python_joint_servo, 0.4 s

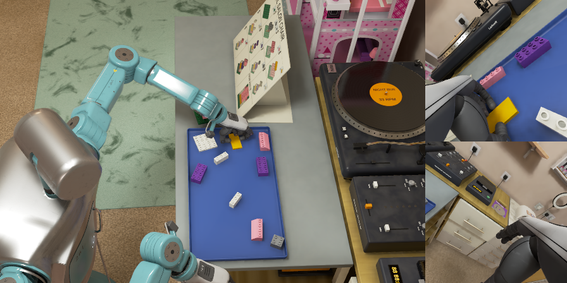R joints 119 37 -74 112 -106 99 -109, 533 -131 249, 0 0 -100, 100 0 0, 96, tips 15 -12 123, 21 106 124, 4 106 125. L joints -39 88 40 108 55 -52 54, 497 519 4, 0 0 -100, -92 -40 0, 16, tips 17 -25 107, 17 -67 108, 6 -44 72. Torso joints 180. Base. Camera 614 -685 1500, -10 62 -78, 98 18 2
right.servo_j([2.072, 0.641, -1.283, 1.953, -1.850, 1.724, -1.898])
right.gripper.move(0.096)
right.move_thumb(0.015, -0.012, 0.123)
right.move_index(0.021, 0.106, 0.124)
right.move_middle(0.004, 0.106, 0.125)
left.servo_j([-0.687, 1.536, 0.699, 1.883, 0.954, -0.903, 0.940])
left.gripper.move(0.016)
left.move_thumb(0.017, -0.025, 0.107)
left.move_index(0.017, -0.067, 0.108)
left.move_middle(0.006, -0.044, 0.072)
torso.move(0.180)
base.move(0.000, 0.000, 0.000)

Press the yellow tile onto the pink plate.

left.servo_j([-0.671, 1.526, 0.713, 1.890, 0.968, -0.929, 0.919])
left.gripper.move(0.001)
left.move_thumb(0.017, -0.028, 0.106)
left.move_index(0.017, -0.063, 0.107)
left.move_middle(0.006, -0.044, 0.067)
